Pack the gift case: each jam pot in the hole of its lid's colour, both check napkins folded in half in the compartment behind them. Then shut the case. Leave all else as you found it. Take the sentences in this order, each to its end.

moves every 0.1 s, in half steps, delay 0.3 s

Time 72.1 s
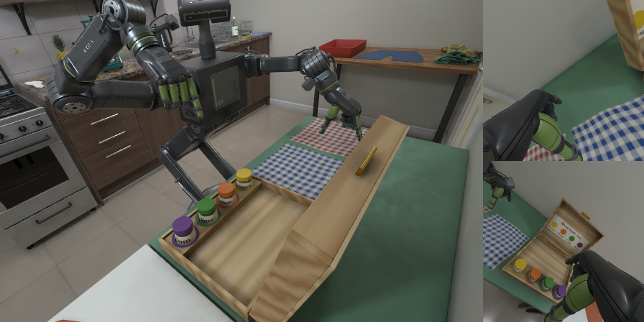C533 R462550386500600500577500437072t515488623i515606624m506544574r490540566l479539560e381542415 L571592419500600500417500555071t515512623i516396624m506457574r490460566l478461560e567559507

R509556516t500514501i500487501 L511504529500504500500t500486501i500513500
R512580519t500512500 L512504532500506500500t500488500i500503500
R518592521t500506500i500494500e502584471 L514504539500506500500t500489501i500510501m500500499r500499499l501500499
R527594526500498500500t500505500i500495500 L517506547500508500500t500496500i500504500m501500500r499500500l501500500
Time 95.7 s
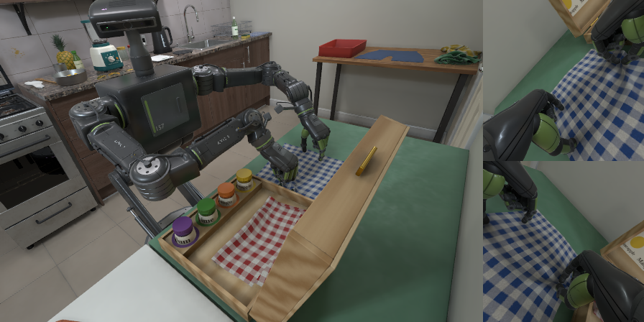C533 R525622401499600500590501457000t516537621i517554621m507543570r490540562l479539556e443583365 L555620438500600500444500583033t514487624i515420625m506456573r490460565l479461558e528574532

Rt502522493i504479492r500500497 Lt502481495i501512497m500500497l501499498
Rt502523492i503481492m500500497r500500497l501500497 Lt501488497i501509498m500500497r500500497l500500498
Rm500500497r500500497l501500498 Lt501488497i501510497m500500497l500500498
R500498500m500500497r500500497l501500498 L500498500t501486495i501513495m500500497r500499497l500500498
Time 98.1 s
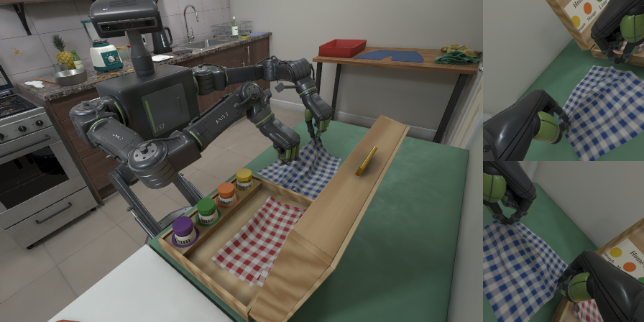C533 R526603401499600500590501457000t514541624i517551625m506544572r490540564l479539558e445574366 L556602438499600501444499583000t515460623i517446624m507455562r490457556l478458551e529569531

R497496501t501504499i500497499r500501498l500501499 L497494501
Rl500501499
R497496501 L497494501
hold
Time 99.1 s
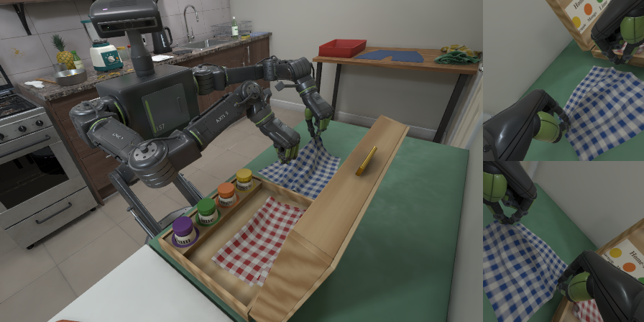C533 R526603401499600500590501457000t514540624i517552625m507544568r490541560l478540555e445574366 L556602438499600501444499583000t515459623i517446624m507455562r490457556l478458551e529569531

R503506499t501490501i499511502m499500502r500500502l500500502
R504512499t500474501i498526501m499500505r500501503l500499504
R504514499t500469500i498531500m500500506r500500504
R504516499t500477499i499523499m500499503r500500502l501499503
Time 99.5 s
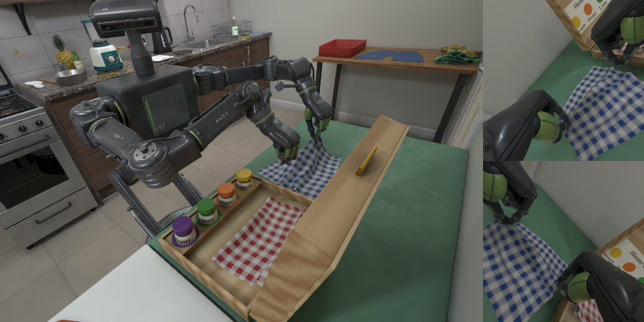C533 R526603401499600500590501457000t515539624i517554626m507544569r490541561l478540555e445574366 L556602438499600501444499583000t515459623i517446624m507455562r490457556l478458551e529569531

R504516499m500500501r500500502
R504514499r500499501
R506512500r500499501
R506514502i500500499r500499501
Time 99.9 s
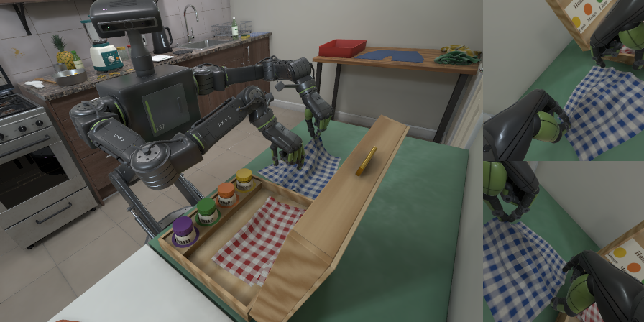C533 R528607401499600500590501457040t515509624i515585626m506543574r490541565l479539559e446576367 L556602438499600501444499583000t515459623i517446624m507455562r490457556l478458551e529569531

R504514501t500501500
R504514499
R504514499
R504514499
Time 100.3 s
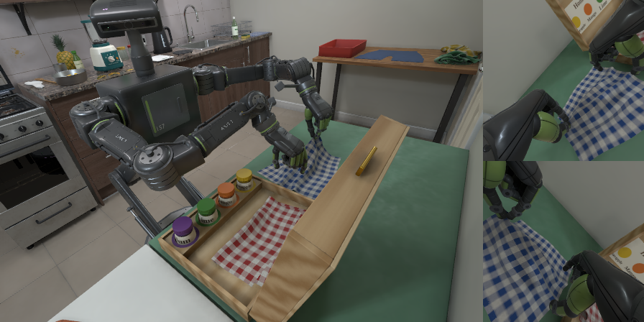C533 R529610401499600500590501457042t515508624i515585625m506544574r490540566l479539559e446578368 L556602438499600501444499583000t515459623i517446624m507455562r490457556l478458551e529569531

R504512499
R504510499
hold
R498500499
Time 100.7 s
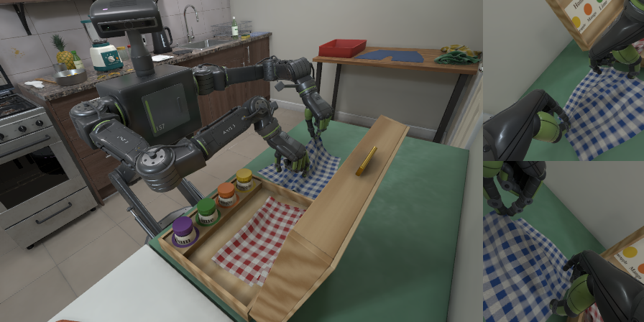C533 R531614401499600500590501457041t515508624i515586625m506544574r490540566l479539559e446579369 L556602438499600501444499583000t515459623i517446624m507455562r490457556l478458551e529569531

hold
hold
R497510501
R497520501
R496526499
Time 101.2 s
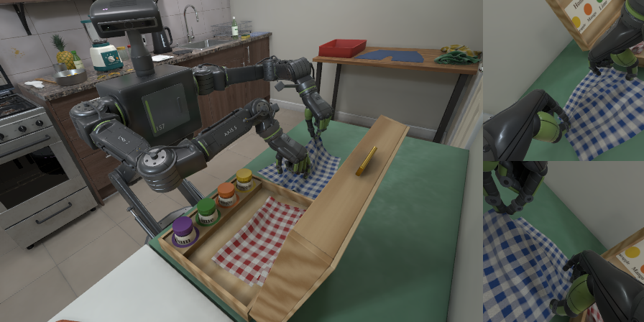C533 R531615401499600500590501457041t515508624i515586625m506544574r490540566l479539559e447580369 L556602438499600501444499583000t515459623i517446624m507455562r490457556l478458551e529569531

R496524499
R498522499
R497518501
R498512499
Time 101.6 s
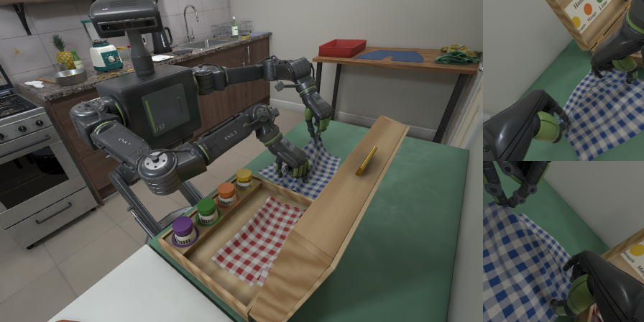C533 R531620401499600500590501457041t515508624i515586625m506544574r490540566l479539559e446583369 L556602438499600501444499583000t515459623i517446624m507455562r490457556l478458551e529569531

R498512499
Ri500500501
Rt501501501
Ri501500501
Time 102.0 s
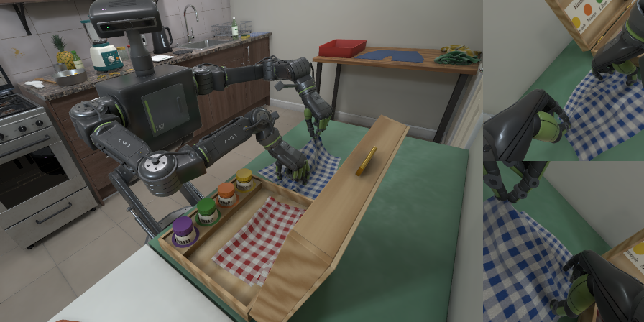C533 R531621401499600500590501457042t514508624i515585625m506544574r490540566l479539559e446584369 L555602438499600501444499583000t515459623i517446624m507455562r490457556l478458551e529569531

Rt502506501i501496500
Rt501504500
hold
hold
Rt501505500i501495500
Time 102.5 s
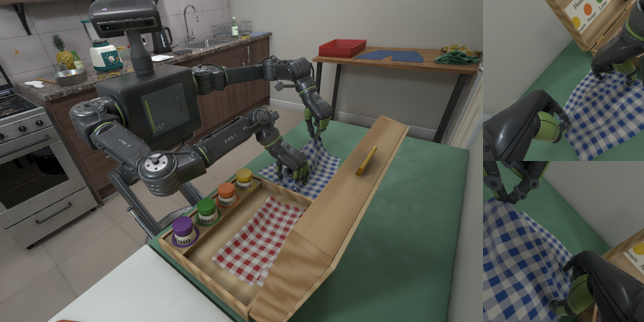C533 R532621401499600500590501457042t514507624i515584625m506544574r490540566l479539559e446584369 L555602438499600501444499583000t515459623i517446624m507455562r490457556l478458551e529569531

hold
Rt501501500
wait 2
Rt501501500i501495500
Rt501505500i501496500
Rt501516500i501486499m500500498r500501498l500501498
Rt502526498i502475497m500500497r500500497l500500497
Rt503531496i503471495m500500497
Rt503532494i503477494m500500497r500500497l501500497
Rt504532493i502486495m500500497r500500497 L501500498
